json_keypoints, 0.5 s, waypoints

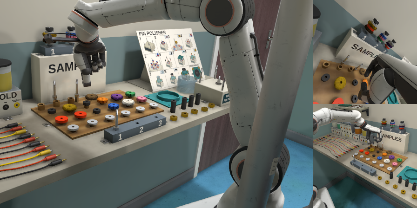R 680 221 100, 3 -15 -99, 97 -24 7, 8, tips 24 46 155, 25 88 156, 9 62 105, -14 57 94, -30 56 85. Base. Camera -360 558 463, 80 -49 -36, -49 -87 10
{"arm": {"points": [676.0, 239.0, 218.9, 666.7, 224.5, 99.4, 693.6, 217.7, 101.3], "thumb": [24.5, 45.8, 154.7], "index": [25.5, 87.8, 156.1], "middle": [8.9, 61.9, 105.3], "ring": [-14.0, 56.8, 94.0], "little": [-30.2, 55.8, 84.9]}, "base": [0.0, 0.0, 0.000]}

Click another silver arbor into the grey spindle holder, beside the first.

{"arm": {"points": [745.7, 235.6, 227.0, 738.5, 237.5, 106.4, 757.5, 216.8, 108.2], "thumb": [24.3, 45.5, 154.6], "index": [25.5, 87.6, 156.0], "middle": [8.7, 62.3, 105.0], "ring": [-14.1, 56.8, 94.0], "little": [-30.5, 55.9, 84.6]}}
